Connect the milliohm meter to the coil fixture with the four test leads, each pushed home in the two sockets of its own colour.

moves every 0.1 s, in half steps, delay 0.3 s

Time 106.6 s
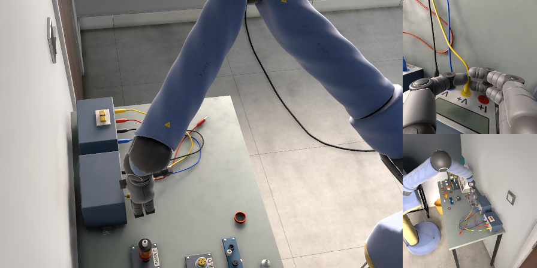C551 R474804437493596528529529409000t500485658i515506659m485510660e535659483

R500496498500494498500t500517489i500489493m500484492
R498496498
R496496498
R494496496t500518488i500489493m500484491
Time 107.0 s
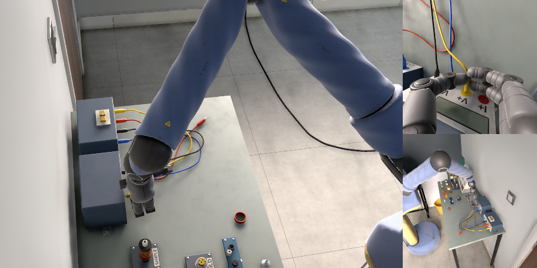C551 R474804437493596528533529410000t500486658i515504658m485509660e535659483

R492496496
R490496495
R488494495
R486494495
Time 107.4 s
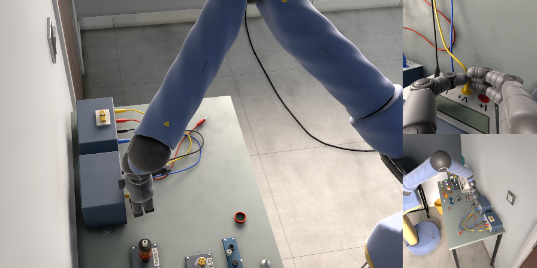C551 R473804437493596528533529410000t500487659i515504658m485510660e535659483

R482494495
R482494493
R482494493
hold
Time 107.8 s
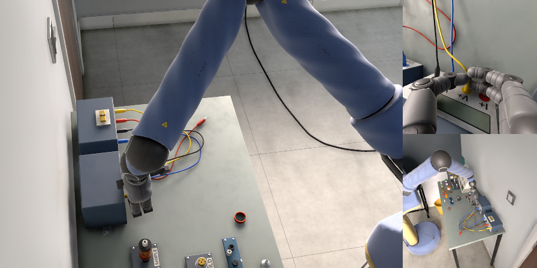C551 R472804437493596528533529410000t500487658i515504659m485510660e534659482

hold
R496494496
R506494498
R508494500
R508494498
